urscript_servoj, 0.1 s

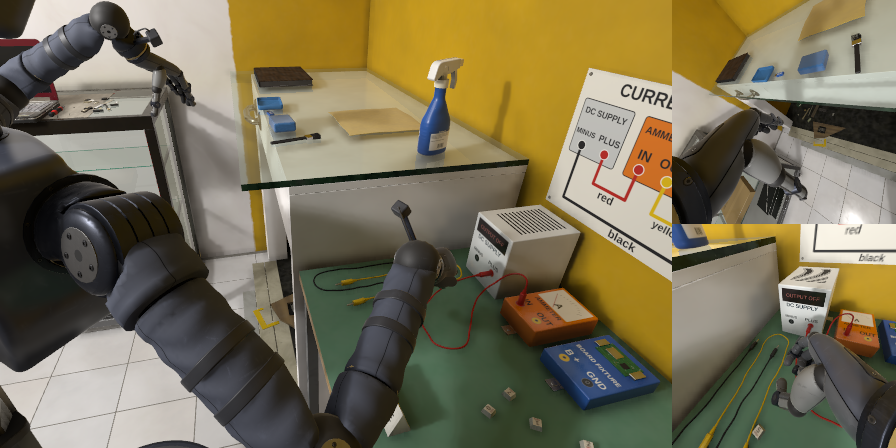R joints -14 56 23 108 55 -52 58, 516 -472 91, 42 47 -77, 75 -66 1, 11, tips 17 29 107, 18 65 108, 7 44 74, -10 40 66, -21 40 59. L joints 100 49 -67 108 74 -97 54, 538 206 339, 0 0 -100, -100 0 0, 96, tips 15 12 123, 21 -106 124, 4 -106 125, -13 -107 122, -28 -104 102. Torso joints 702. Camera -150 -615 599, 76 39 -52, 47 -88 2
servoj([-0.2430, 0.9702, 0.3962, 1.8841, 0.9644, -0.9162, 1.0167]) # right
rq_move(226) # right
set_thumb([0.017, 0.029, 0.107]) # right
set_index([0.018, 0.065, 0.108]) # right
set_middle([0.007, 0.044, 0.074]) # right
set_ring([-0.010, 0.040, 0.066]) # right
set_little([-0.021, 0.040, 0.059]) # right
servoj([1.7391, 0.8491, -1.1633, 1.8784, 1.2863, -1.6969, 0.9482]) # left
rq_move(0) # left
set_thumb([0.015, 0.012, 0.123]) # left
set_index([0.021, -0.106, 0.124]) # left
set_middle([0.004, -0.106, 0.125]) # left
set_ring([-0.013, -0.107, 0.122]) # left
set_little([-0.028, -0.104, 0.102]) # left
set_torso([0.702])

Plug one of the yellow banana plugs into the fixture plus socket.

servoj([-0.2411, 1.0496, 0.3568, 1.8175, 1.2680, -0.8757, 0.6856]) # right
rq_move(228) # right
set_index([0.017, 0.065, 0.107]) # right
set_little([-0.022, 0.040, 0.059]) # right
